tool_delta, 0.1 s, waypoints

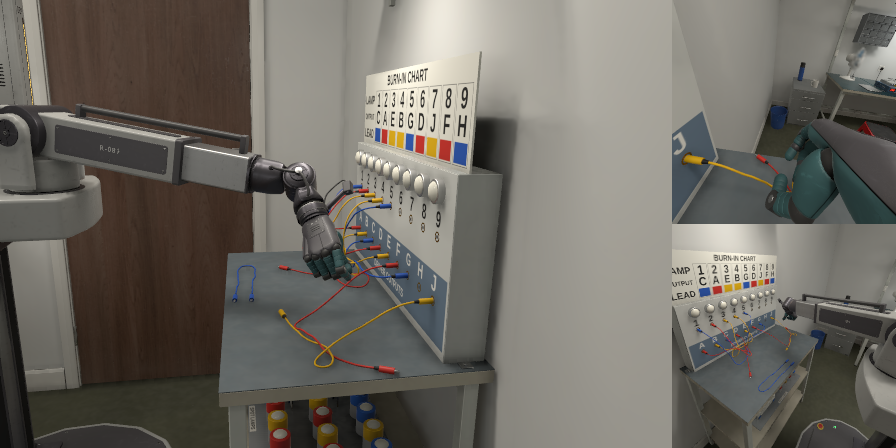R 34 325 899, 49 87 -3, -5 -1 -100, 7, tips 18 30 104, 18 67 105, 6 36 86, -9 31 78, -18 32 70. Base. Camera 469, 1 23 97, 100 -2 0

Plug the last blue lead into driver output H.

R500503500500500500499t500500500i500500500m500499499r500500500l501500500 B507521500
